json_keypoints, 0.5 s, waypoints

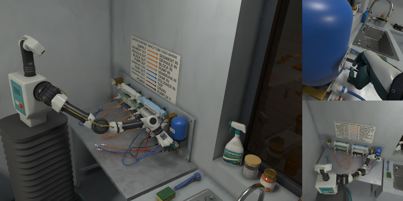R 495 -723 953, 40 -10 -91, -24 -97 0, 6, tips 18 32 107, 18 63 108, 6 43 74, -10 41 65, -21 39 59. Base. Camera -666 -1534 1970, 68 59 -44, 67 -74 5
{"arm": {"points": [447.6, -711.0, 1062.5, 498.2, -709.8, 952.9, 491.9, -735.3, 952.9], "thumb": [17.6, 31.7, 106.8], "index": [18.0, 62.5, 107.9], "middle": [6.3, 43.4, 74.0], "ring": [-9.9, 41.1, 64.7], "little": [-21.3, 39.0, 59.0]}, "base": [0.0, 0.0, 0.000]}

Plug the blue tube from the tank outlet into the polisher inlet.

{"arm": {"points": [440.0, -657.1, 1091.9, 468.0, -648.6, 974.8, 474.3, -674.2, 977.4], "thumb": [17.6, 31.8, 106.2], "index": [18.1, 62.0, 107.9], "middle": [5.7, 43.3, 74.8], "ring": [-9.9, 40.1, 65.7], "little": [-20.6, 38.9, 58.5]}, "base": [-0.1, 0.0, 0.000]}
